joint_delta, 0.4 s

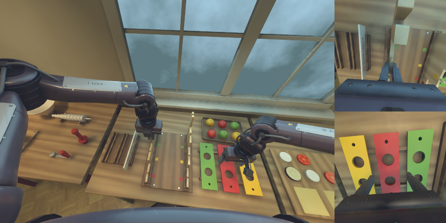R joints 90 70 -123 117 -60 -14 139, 349 -309 81, 0 0 -100, 10 99 0, 88. L joints 97 24 -114 101 -67 2 -20, 448 77 153, 0 0 -100, -11 -99 0, 9. Torso joints 859. Base. Head 0 50. Camera 134 -2 726, 64 0 -77, 0 -100 0

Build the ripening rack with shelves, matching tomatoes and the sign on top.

R500500500499500501500500 L499500500501499500501527 B500500500 E500500
